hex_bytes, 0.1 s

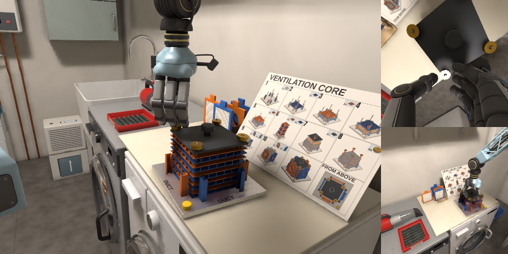R -31 210 631, 0 100 0, -21 0 -98, 33, tips 0 -28 175, 30 25 177, 0 29 178, -30 25 177. Base. Camera 402, 1 36 93, 100 -3 0

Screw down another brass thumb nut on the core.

8008008008047FC5F1C6A80080080080080080080080080080080A80C800800800
